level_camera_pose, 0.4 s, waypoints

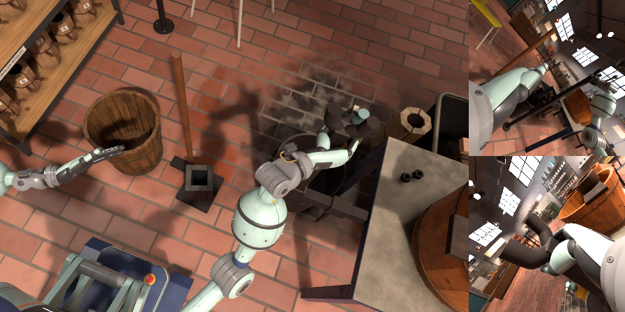R 296 666 370, 36 10 93, 93 2 -36, 21, tips 16 30 123, 20 70 124, 4 64 125, -13 73 121. L -308 919 311, 89 0 -45, -45 -3 -89, 28, tips 55 -104 75, 26 -140 101, 5 -154 102, -18 -145 97. Camera 1719, 6 92 39, 100 -7 0
R574667343536510593593502464021t500500500i500500500m500500500r500500500 L423730328589500455455497411028t500500500i500500500m500500500r500500500

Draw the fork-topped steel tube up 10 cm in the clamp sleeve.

R574666342536510593593501463001t503531487i500485497m501490496r501491499 L423730328589500455455497411029i501498497
